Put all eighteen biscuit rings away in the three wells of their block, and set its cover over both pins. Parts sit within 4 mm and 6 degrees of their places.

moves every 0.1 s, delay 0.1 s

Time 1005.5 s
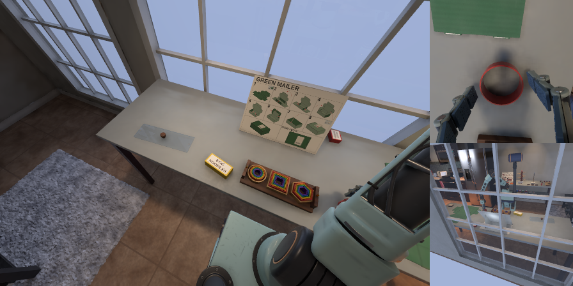C555 R642668289500600500492500400091e591527288

hold
hold
R500500500500500500473
hold
hold
hold
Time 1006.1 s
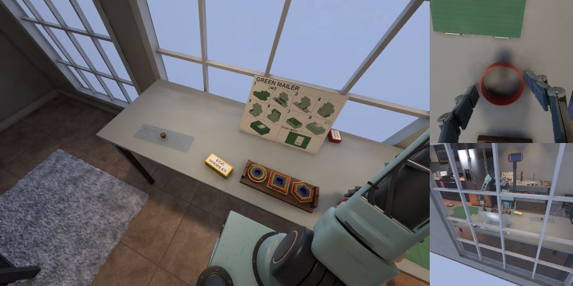C555 R642668289500600500492500400075e591527288

hold
hold
R500494500
R500485500
R494474502
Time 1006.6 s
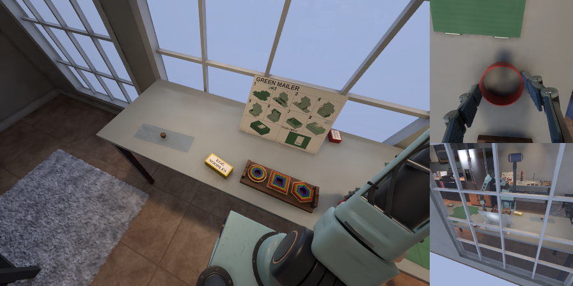C555 R642666289500600500492500400074e589525287

R484467506
R472467512
R461475516
R454483519
R451489520499500501500
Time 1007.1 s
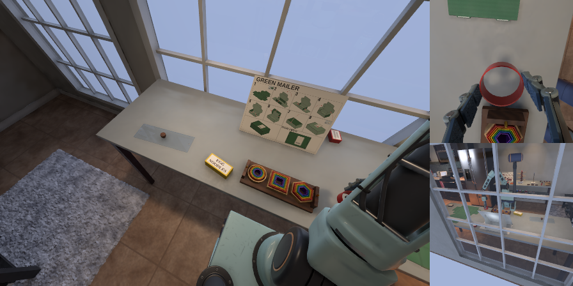C555 R628651294501600501492501400074e570513284

R450494520
R451498520
R450499521
R450499520
R449500521
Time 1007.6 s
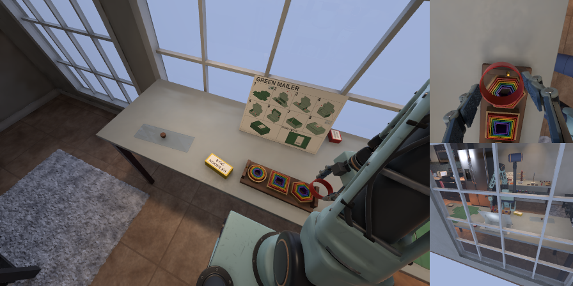C555 R601649305501600500492500400074e554508281

R450500521
R451500520
R451499520
R450500520
R450502521e475502503
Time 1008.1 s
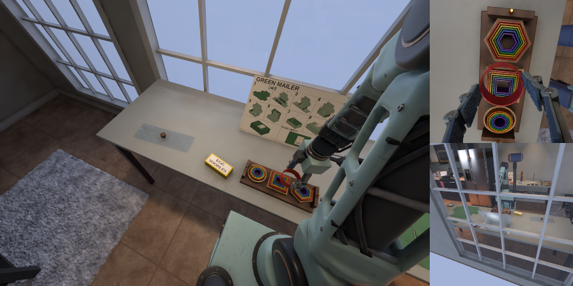C555 R574649317501600500492500400074e541506279

R453505519e476504507
R458508517500501500500e480506509
R467511514e486507511
R479512509500500501500e491507512
R489509505
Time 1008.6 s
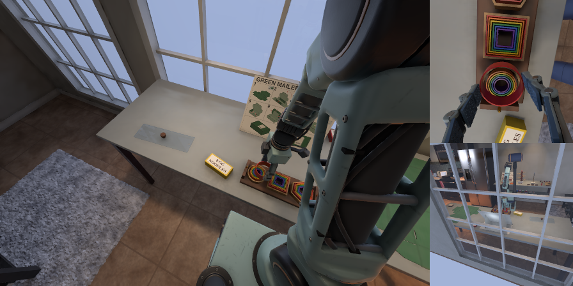C555 R552653325501600500491500400074e530509284

R496504502
hold
hold
R500503500
R500506499
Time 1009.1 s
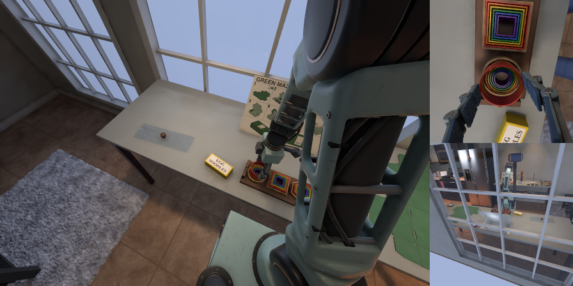C555 R550655326500600500491500400074e530510286

R500509500
R500512500
R500514500
R500515500
R500513500
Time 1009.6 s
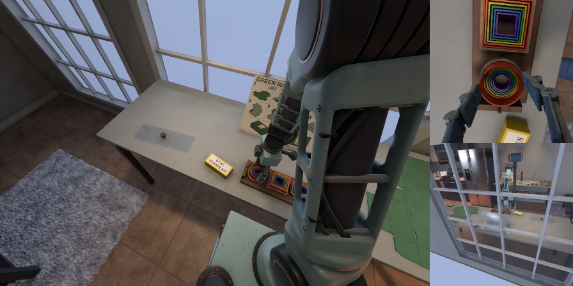C555 R550661326500600500491500400074e531514292

R500509500
R500504500
hold
hold
R500501500500500500511
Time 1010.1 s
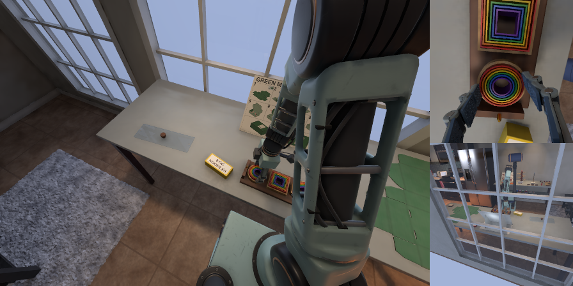C555 R550665326500600500491500400074e532515294

hold
hold
hold
R499495500500497500500
R498487501500492500500
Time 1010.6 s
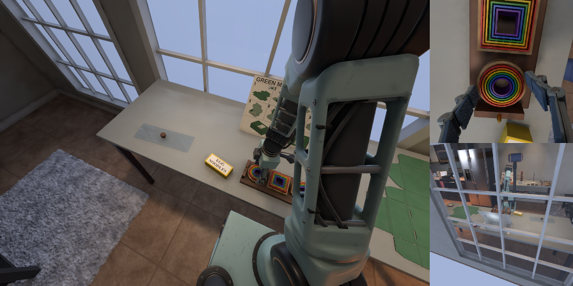C555 R550665326500600500492500400085e532515293

R490481505500487500500
R477482512500483500500
R466487518500482500500
R460493520500482500500
R459497521500482500500
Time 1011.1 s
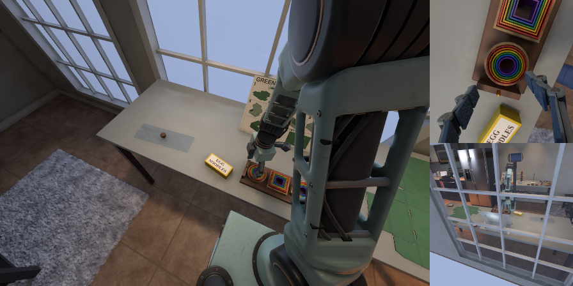C555 R538656332500600500519500402085e525512287

R458500521500481500500
R457500522500481500500
R458500522500482500500
R458500522500482501500
R457501522500481501500
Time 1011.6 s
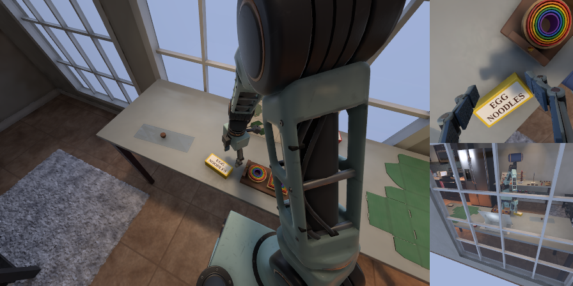C555 R515656344501600500552499415085e516517291

R457500522501481501500
R457500521501482501500
R459500521500482501500
R458500522500481501500
R458500522501482501500
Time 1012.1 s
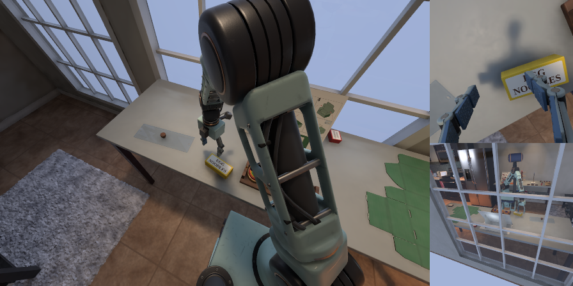C555 R492656355500600499579499438085e508525297

R456500522501482501500
R457501522500482500500
R457501522500481500500
R460501521501481501500
R464502519501482501500
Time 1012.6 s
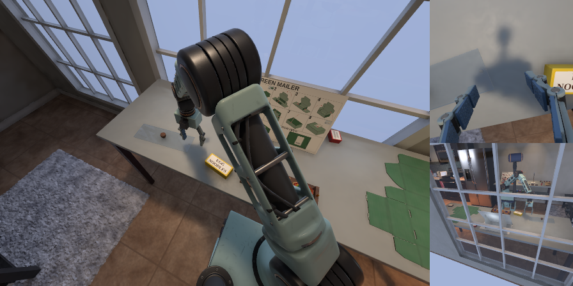C555 R468656367501600499595499469085e499537304

R471505515501484501500
R480508511500486501500
R488506506500491501500
R495503503501496501500
hold
